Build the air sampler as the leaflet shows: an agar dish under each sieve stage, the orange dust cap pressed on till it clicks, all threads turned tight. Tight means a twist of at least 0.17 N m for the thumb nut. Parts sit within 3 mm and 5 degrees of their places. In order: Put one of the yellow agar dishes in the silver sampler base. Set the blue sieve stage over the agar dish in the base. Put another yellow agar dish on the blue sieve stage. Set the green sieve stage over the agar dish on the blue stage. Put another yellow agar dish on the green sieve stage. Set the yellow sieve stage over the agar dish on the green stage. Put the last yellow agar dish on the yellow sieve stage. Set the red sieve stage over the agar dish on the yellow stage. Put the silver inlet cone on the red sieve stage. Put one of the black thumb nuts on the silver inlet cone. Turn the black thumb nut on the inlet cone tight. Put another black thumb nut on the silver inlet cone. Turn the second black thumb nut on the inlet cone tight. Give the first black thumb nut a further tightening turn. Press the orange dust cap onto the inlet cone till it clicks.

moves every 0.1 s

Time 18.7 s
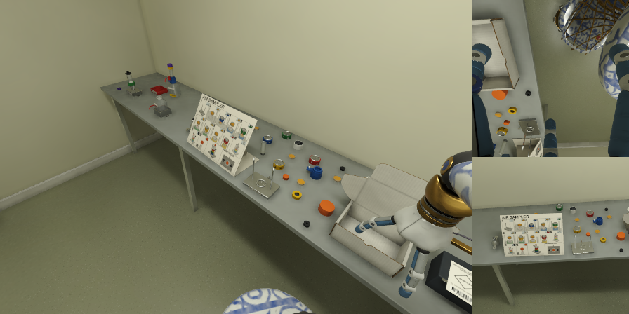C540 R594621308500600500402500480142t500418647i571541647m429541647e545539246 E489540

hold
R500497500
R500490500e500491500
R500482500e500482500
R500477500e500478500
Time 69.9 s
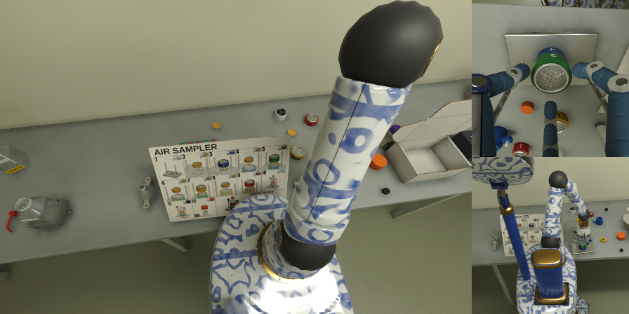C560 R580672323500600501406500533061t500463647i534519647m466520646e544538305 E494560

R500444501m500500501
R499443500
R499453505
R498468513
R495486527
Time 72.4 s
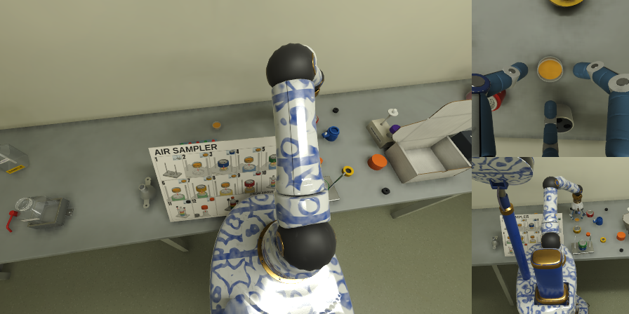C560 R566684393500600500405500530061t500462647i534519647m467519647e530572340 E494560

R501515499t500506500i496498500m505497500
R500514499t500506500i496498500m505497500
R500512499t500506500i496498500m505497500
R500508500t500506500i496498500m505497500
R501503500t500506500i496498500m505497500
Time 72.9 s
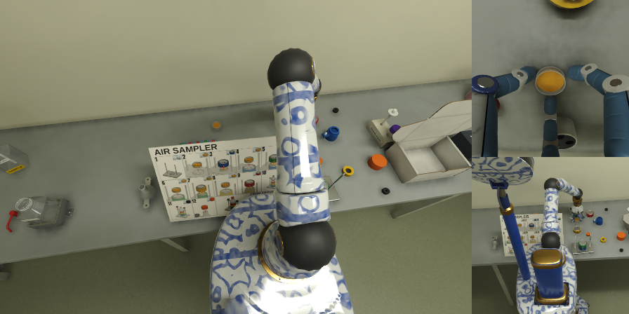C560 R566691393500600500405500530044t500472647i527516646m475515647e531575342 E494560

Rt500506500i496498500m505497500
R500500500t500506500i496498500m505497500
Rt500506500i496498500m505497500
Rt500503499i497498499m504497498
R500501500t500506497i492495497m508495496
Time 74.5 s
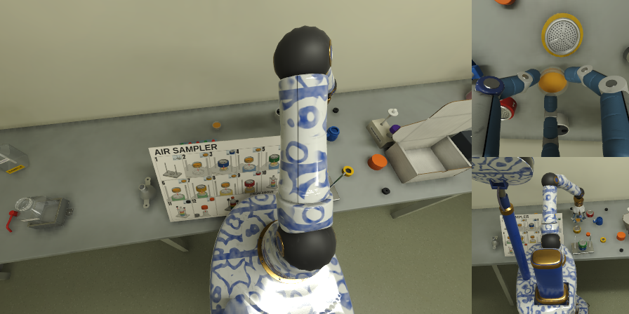C560 R570675375500600501405500531034t500478646i524514646m479512647e531559331 E494560

R511466448
R511466448
R511467448498501500500e502468458
R511468448e501471456
R511469447e505473451
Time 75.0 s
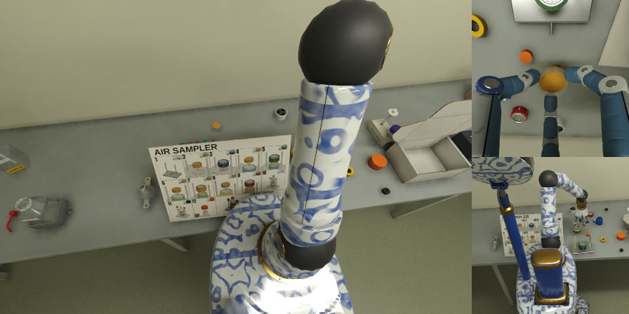C560 R576657346500600501405500532034t500478646i524514646m479512647e533539308 E494560

R511474447e509477449
R510487452499501500500e510484458
R509501459e509492475
R507520470
R504533482
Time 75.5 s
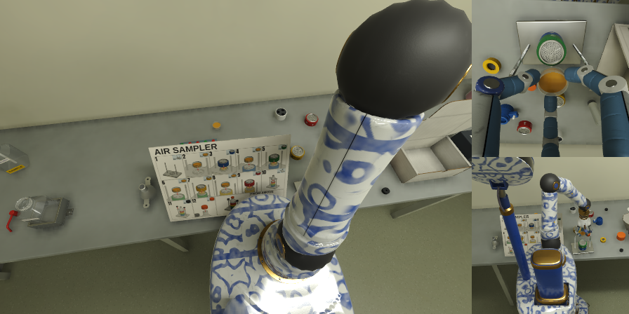C560 R580658325500600501406499533034t500478646i524514646m479512647e538532292 E494560

R502533492
R501526497
R500514498
hold
hold
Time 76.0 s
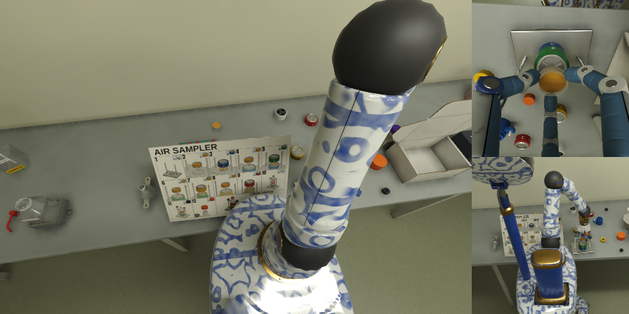C560 R580667323500600500406500533034t500478646i524514646m479512647e541536302 E494560

hold
R501506501
R501511502
R500513501
R500513500
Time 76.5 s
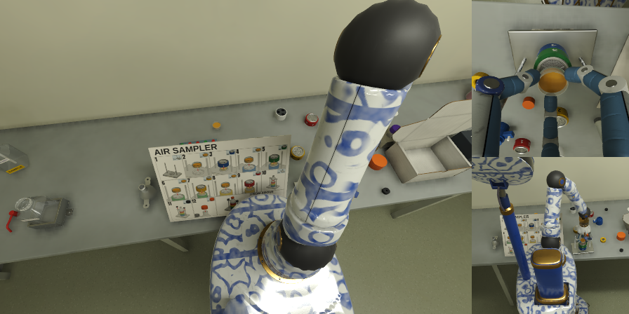C560 R580672324500600500406500533034t500478646i524514646m479512647e543538306 E494560

R500510499
R500507500
R499506500
R500505500
hold
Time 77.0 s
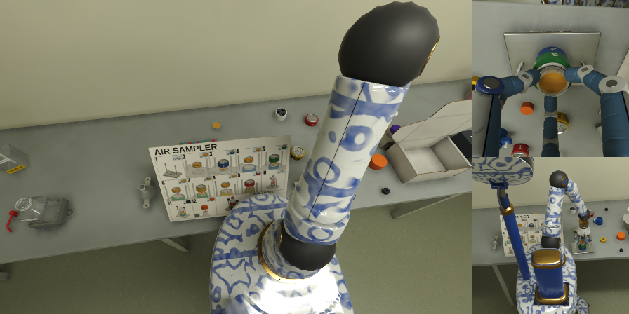C560 R580676323500600500406500533034t500478646i524514646m479512647e546540309 E494560

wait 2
Rt500504499i494497498m506497498
R500500500500499500500t500499500i499500500m501500500
R500499500i501500500m499500500
R500497500t500499500i501501500m499501500
R500487500t500498500i502501500m498501500
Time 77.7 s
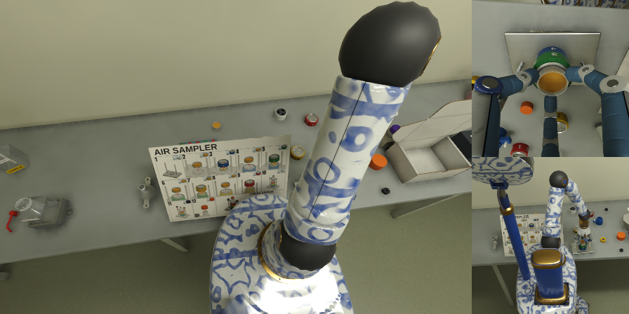C560 R580675323500600500405500532037t500476646i525515647m478513647e546540308 E494560

R500473501500501500500t500497500i502502500m498501500
R499456501t500490500i507504500m492504500e476481464
R499445501t500485500i512506500m488507500
R498450503t500482500i515508500m485509500
R498461508499499500500t500484500i514508500m485508500
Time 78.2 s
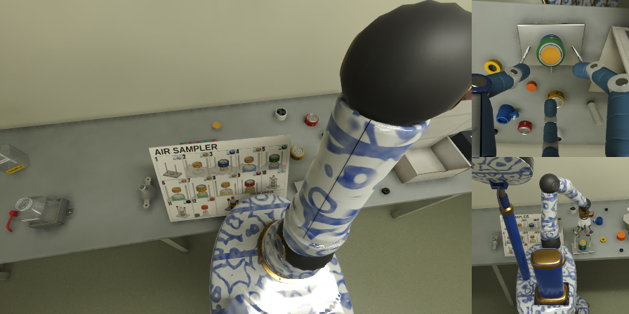C560 R580652324500600501406499533064t500461647i536521647m467520647e539531287 E494560

R495482521499497500500i508505500
R490503534499496500500i503502500
R486520545500494500500t500498500
R484531550500492500500
R483536552500492500500e487528558
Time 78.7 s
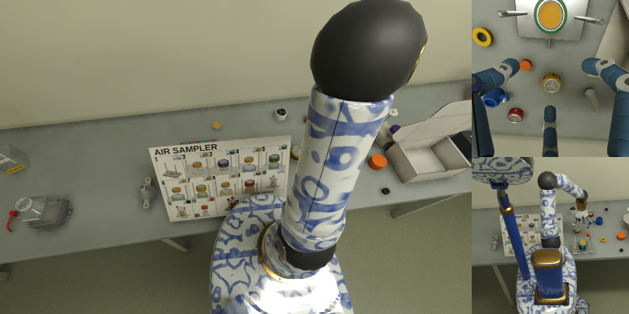C560 R574655343500600499403500524084t500450647i544525647m457525647e533536302 E494560

R483537552501492500500e490531553
R485538547502493500500e495531545
R488540539502494501500e499531539
R493535523e503524528
R497527509501499500500e505515517
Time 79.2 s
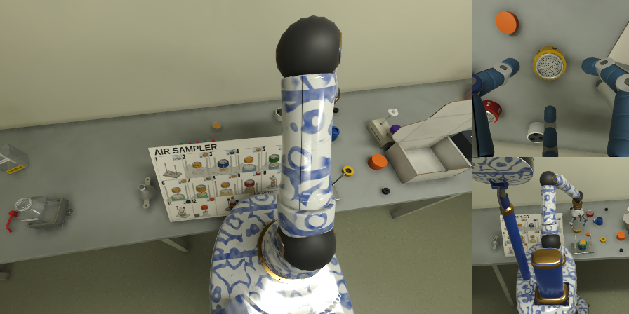C560 R567676365500600499401500513084t500450647i544525647m457525647e530553325 E494560

R499514501
hold
hold
R500500500
R501502500t500503500i498499500m502499500
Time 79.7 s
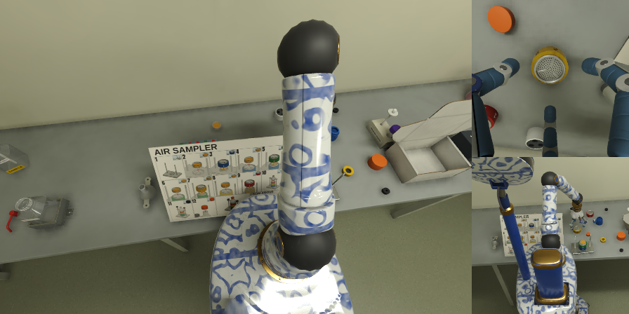C560 R567679366500600500401500513084t500450647i544525647m457525647e531555328 E494560

R501508499t500505500i496497500m504498500
R501515499t500505500
R501519499t500505500i496497500m504498500
R501519500t500505500i496498500m505498500
R500514500t500505500i495498500m505497500
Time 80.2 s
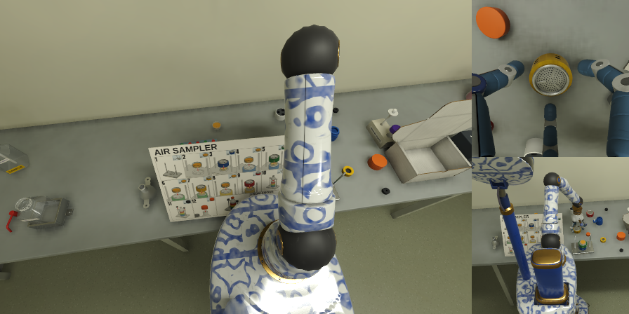C560 R567687365500600500401500513072t500457647i539522647m461522647e534559332 E494560

R500509500t500505500i495498500m505497500
R499504500t500505500i495497500m505497500
R500501500t500505500i495497500m505497500
Rt500505500i495497500m505497500
Rt500505500i495497500m505497500
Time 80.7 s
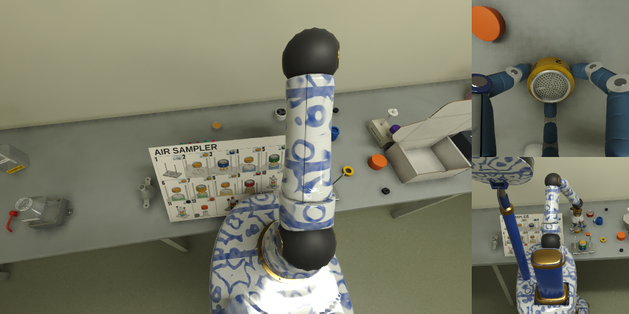C560 R567690365500600500401500513057t500465647i532519647m468518647e535560333 E494560

R500500500t500505500i495497500m505497500
Rt500503499i496498499m504497499
Rt500506498i492495497m509495497
Rt500509497i488493496m513493495
Ri488493496
R500500500
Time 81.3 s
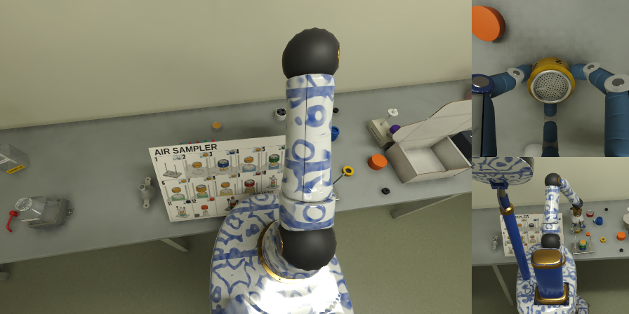C560 R567690366500600500401500513052t500466647i531517647m471517647e535560333 E494560

Rm511494496
hold
R500498500
R500487499
R501473497
R503458490500502500500e490474475
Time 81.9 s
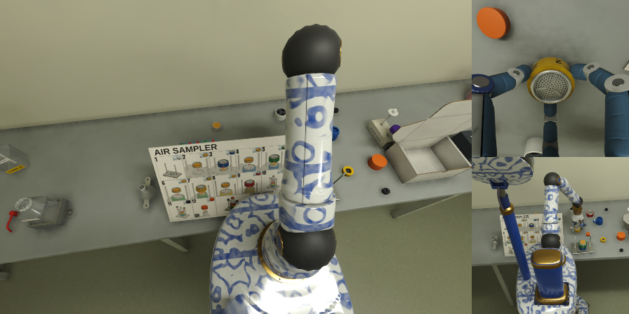C560 R568684365500600500401500513052t500466647i531517647m471517646e533557330 E494560

R506447481500505500500e489467465
R508448470500506500500e494465458
R511451461500507500500e499466453
R513457454499507500500
R514464449499507500500
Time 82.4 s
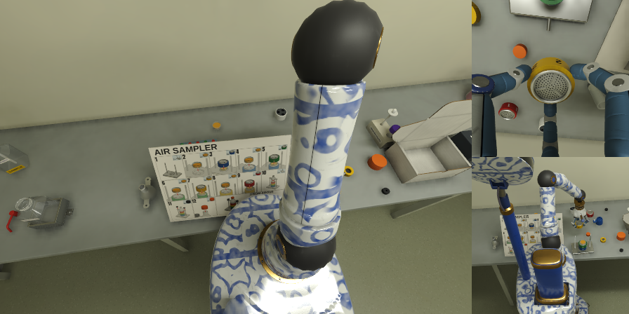C560 R573658348500600501403500524052t500466647i531517647m471517646e532538306 E494560

R515473447499507500500
R515484449498506500500
R512501459498505500500
R508518473499503500500
R504525487
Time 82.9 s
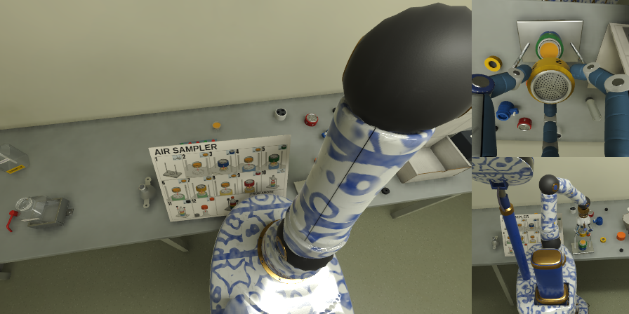C560 R579654325500600501406499533052t500466647i531517647m471517646e538531288 E494560

R501525495
R500515499
hold
hold
hold
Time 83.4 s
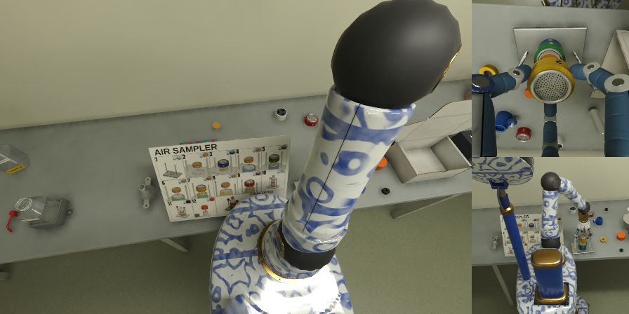C560 R580661323500600500406500533052t500466647i531517647m471517646e538533295 E494560

R501507499
R501515499
R501519499500501500500e504510522
R501520499
R501517500
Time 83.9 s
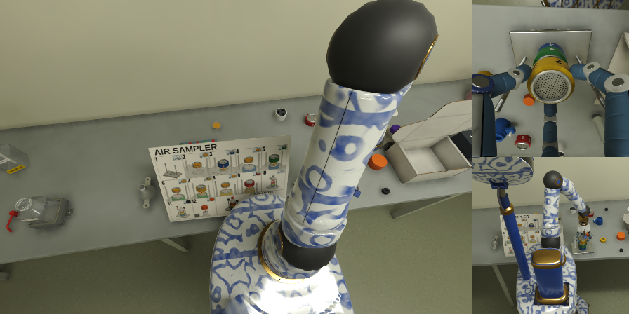C560 R580669323500600500406500534052t500466647i531517647m471517646e541537304 E494560

R500514500
R500510500
R500506499
R500505499
R499504500
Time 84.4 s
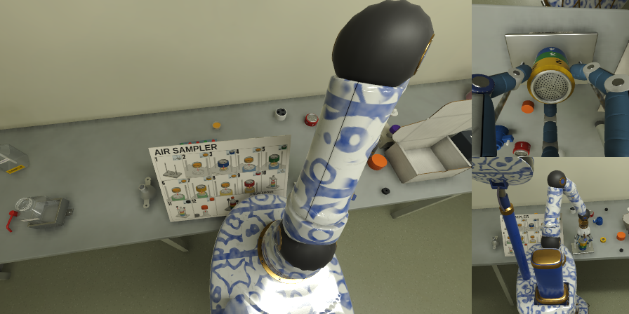C560 R580674323500600500406500534052t500466647i531517647m471517646e544540308 E494560

R500502500
hold
hold
R500500500
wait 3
Ri490495497m510496497
R500501500500499500500t500503499i496498499m504498499
R500500500t500499500i501500500m499500500
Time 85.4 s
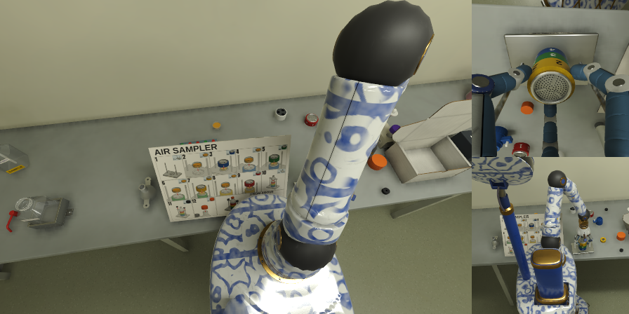C560 R580675323500600500406500533053t500466646i530518646m470517646e544540309 E494560

R500497501i501500500m499500500
R500488501t500498500i501500500m499501500
R500475500500501500500t500498500i502501500m498501500
R499458500t500496500i503502500m497502500
R499446502500500500500t500496500
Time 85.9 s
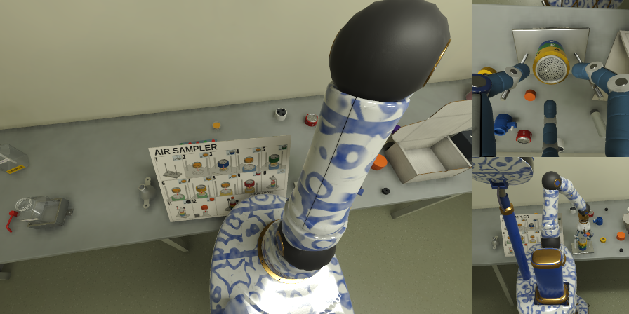C560 R580660323500600501406500534060t500462647i533519646m467519647e539535298 E494560

R497446507
R495452513
R490464526
R485477537
R480492548
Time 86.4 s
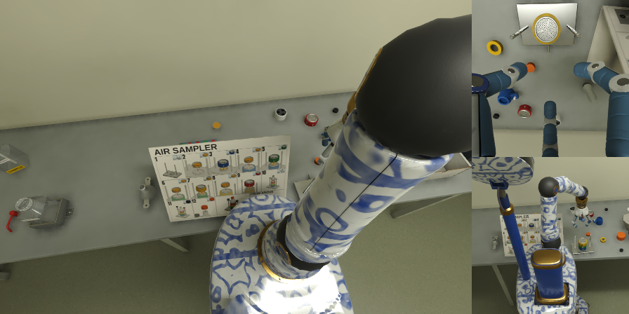C560 R574641336500600500406500534064t500460647i535520646m466519647e538530280 E494560

R477504555500499500500e469513552
R476512556e470519554
R475515557e475522550
R474517555501499501500e481524544
R470518553e483525539
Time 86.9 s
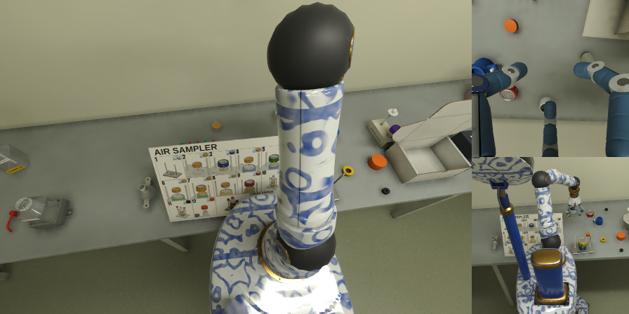C560 R561648366500600499405501532064t500460647i535520646m466519647e524540307 E494560

R466518550e482525533
R462518547
R457519542
R452519537501499500500
R448518532
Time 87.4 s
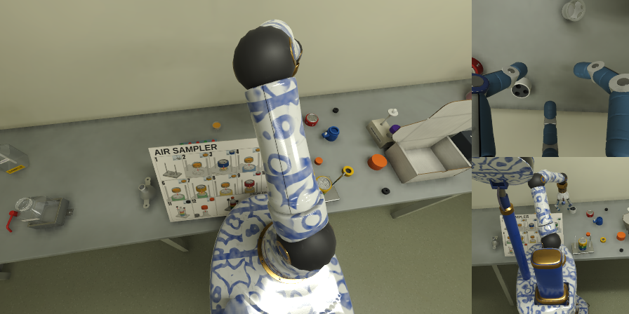C560 R537658390501600499405501531064t500460647i535520646m466519647e513554323 E494560

R446518527e476523512
R444518521501499501500e474523508
R441517517
R440517514
R440517512
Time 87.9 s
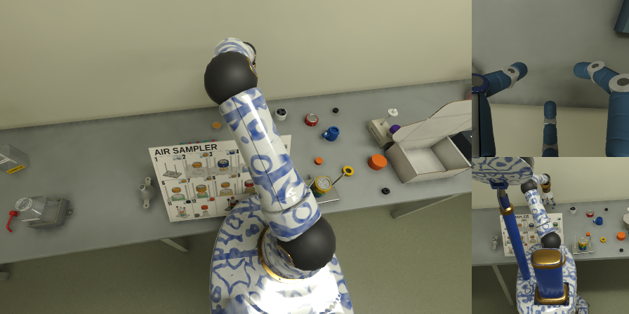C560 R506667400501600499405501531064t500460647i535520646m466519647e500567328 E494560

R440518511
R443519511501499501500e478529503
R452522509
R461524507
R478523505
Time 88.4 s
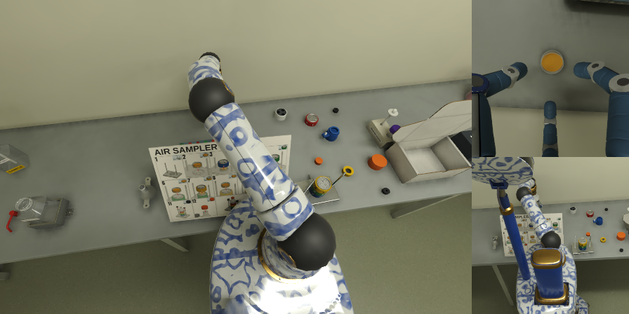C560 R480679404501600499404501530064t500460647i535520646m466519647e490583330 E494560

R493520502
R499512500
hold
R501500500
hold
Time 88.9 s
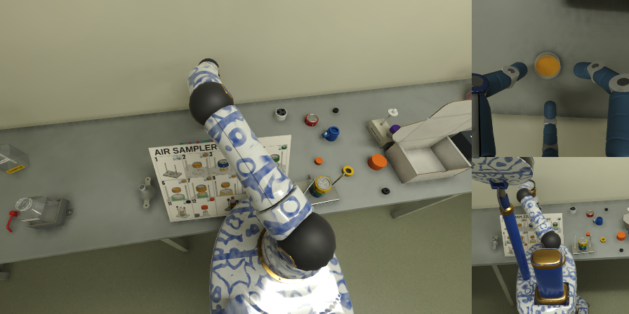C560 R479684405500600500404500530064t500460647i535520646m466519647e489587332 E494560

hold
hold
R502502498t500505500i496497500m504498500
R503505496
R503507496t500505500m504498500
R502510497t500505500i496498500m504498500
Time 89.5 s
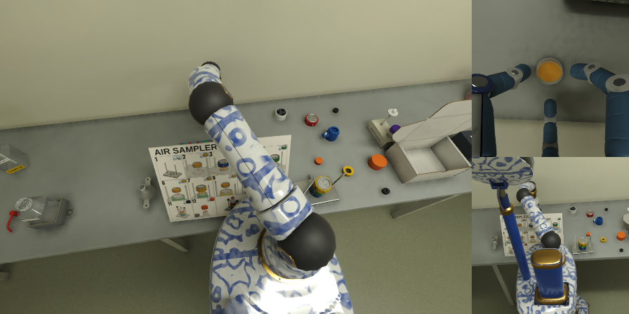C560 R480686403500600500405500530054t500465647i531518646m469517647e489587331 E494560

R502512498t500505500i496498500m504498500
R501512499t500505500i496498500m504498500
R500510499t500505500i496498500m504498500
R500507500t500505500i496498500m504498500
R500503500t500505500i496498500m504498500
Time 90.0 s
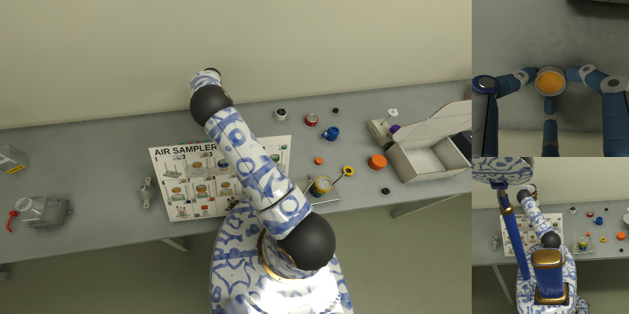C560 R480692403500600500404500530041t500473647i525515646m475515647e489589332 E494560

R500501500t500505500i496498500m504498500
Rt500505500i496498500m504497500
Rt500501500i499499500m500499500
Rt500503498i496498498m504497498
Rt500506497i492495496m509495496
Rt500509496i489493495m512494495
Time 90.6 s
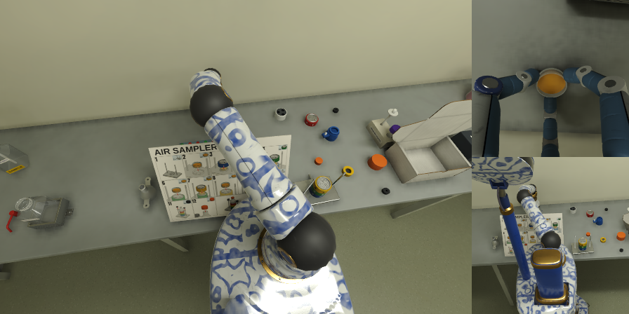C560 R480692403500600500404500530034t500476646i522513646m477513646e489590332 E494560

R501500500i490494496
hold
R500500500
R502495499
R507487498
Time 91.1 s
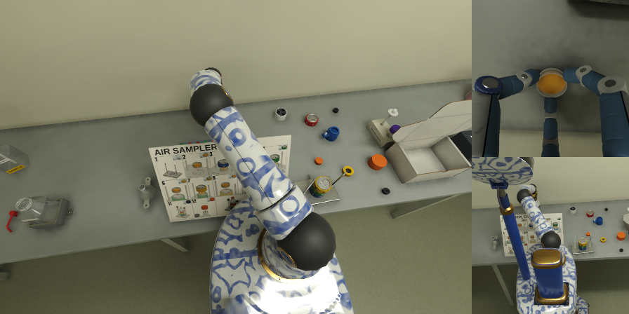C560 R481690403500600500404500530034t500477646i523513646m478513646e489589332 E494560

R520482497e504482495
R537481494e509476496
R549481491
R556481490
R558482489500501499500
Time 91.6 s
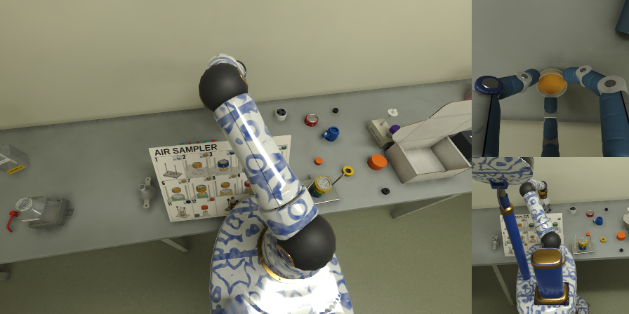C560 R505680399499600501405499530034t500477646i523513646m478513646e496575330 E494560

R559483489e523478499
R559483487m510493495e523480498
R558483484e525479497
R556482480e525478495
R552482475499501500500e524478492
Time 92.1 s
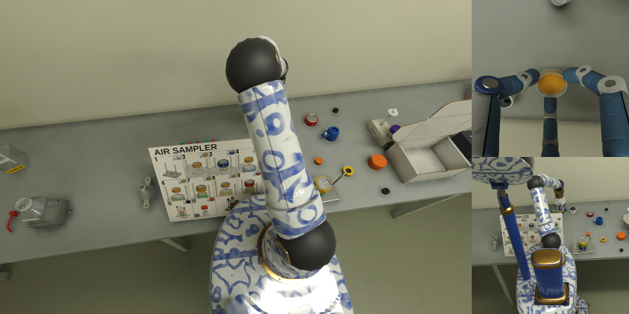C560 R536671390500600501405499531034t500477646i523513646m478513646e510562328 E494560

R551482469e523476488
R547482465
R542482460
R538482455499501499500
R534482450
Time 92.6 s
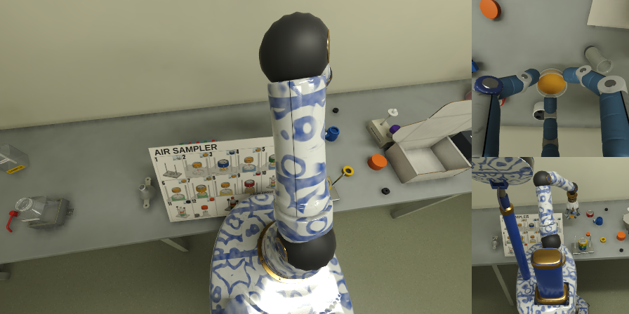C560 R560661368500600501405500532034t500477646i523513646m478513646e523548318 E494560

R529482447e514475467
R526483446i489496496m510494496e513477464
R524484446e514478462
R524486445499501499500e516480460
R523489444e518483459
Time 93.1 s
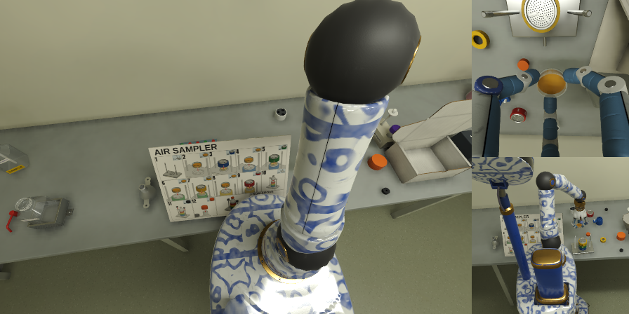C560 R574653338500600501406500533034t500477646i522514646m478513646e532534297 E494560

R520498450e516489470
R516510461e510497490
R511518476
R505522490i490494496
R502518497
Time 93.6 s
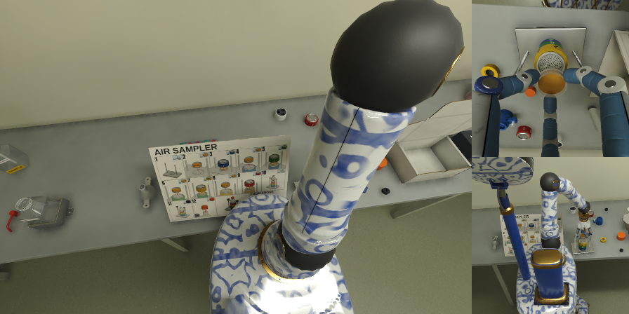C560 R580660323500600500406500533034t500477646i522513646m478513646e538533294 E494560

hold
R500501500
hold
hold
R500506501
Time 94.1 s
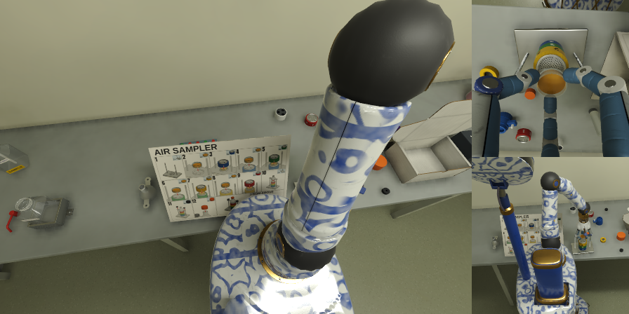C560 R580662323501600500406501533034t500477646i522513646m478513646e538534296 E494560

R500512501
R500514500
R501513500
R500510499
R500507500
